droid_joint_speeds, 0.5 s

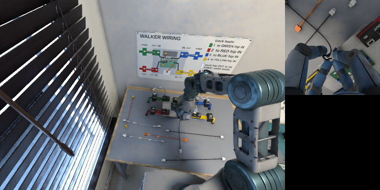R joints 52 -76 30 106 0 43 22, 516 27 110, 0 0 -100, 100 4 0, 23, tips 0 -29 160, 14 0 160, 0 13 157, -13 0 159. Torso joints 578. Base. Camera 17 178 805, 65 13 -75, 19 -98 0

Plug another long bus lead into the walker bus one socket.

[-0.04, 0.06, 0.06, -0.08, 0.00, 0.02, -0.03, 0.87, 0.000, 0.000, 0.000, 0.000, 0.000, 0.000, 0.000, 0.000, 0.000, 0.000, 0.000, 0.000, 0.000, 0.000, 0.000, 0.000]
